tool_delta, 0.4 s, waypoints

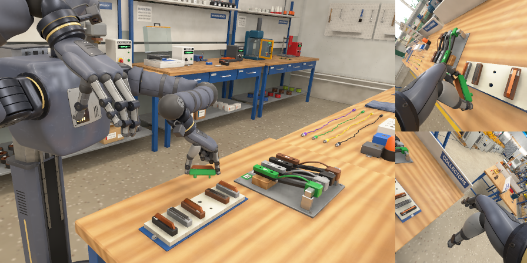R -148 167 499, 0 100 0, 92 0 -38, 96, tips 15 -12 123, 21 106 124, 4 106 125, -13 107 122, -28 104 102. L 42 422 834, -2 100 8, -99 -1 -11, 54, tips 15 0 125, 15 -94 127, 6 -45 63, -10 -42 56, -22 -42 51. Base. Camera 1392, 2 34 94, 100 -6 0

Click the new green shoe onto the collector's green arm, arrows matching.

R499500500500500500500 L457499506487458453485t501484501i500511502r500500500l501501500 B500500500
